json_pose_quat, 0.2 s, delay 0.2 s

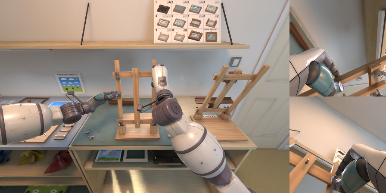R 794 -54 1240, 97 4 -25, 25 -3 97, 5, tips 23 40 153, 23 77 155, 9 54 93. L 802 155 1118, 6 -98 20, -96 0 27, 1, tips 23 -44 153, 26 -74 155, 9 -56 78. Base. Head 0 30. Camera 217 0 1443, 87 0 -50, 0 -100 0
{"right": {"position": [0.794, -0.054, 1.240], "rotation": [0.416, 0.560, 0.559, 0.449], "gripper": 0.005, "thumb": [0.023, 0.040, 0.153], "index": [0.023, 0.077, 0.155], "middle": [0.009, 0.054, 0.093]}, "left": {"position": [0.802, 0.155, 1.118], "rotation": [0.604, 0.516, -0.365, 0.486], "gripper": 0.001, "thumb": [0.023, -0.044, 0.153], "index": [0.026, -0.074, 0.155], "middle": [0.009, -0.056, 0.078]}, "base": [0.000, 0.000, 0.000], "head": [0.001, 0.525]}

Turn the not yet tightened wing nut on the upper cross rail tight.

{"right": {"position": [0.787, -0.053, 1.244], "rotation": [0.459, 0.502, 0.610, 0.406], "gripper": 0.000, "thumb": [0.038, 0.056, 0.149], "index": [0.023, 0.072, 0.153]}, "left": {"position": [0.801, 0.155, 1.118], "rotation": [0.604, 0.515, -0.366, 0.486], "gripper": 0.000, "thumb": [0.023, -0.068, 0.144], "index": [0.028, -0.052, 0.146]}}
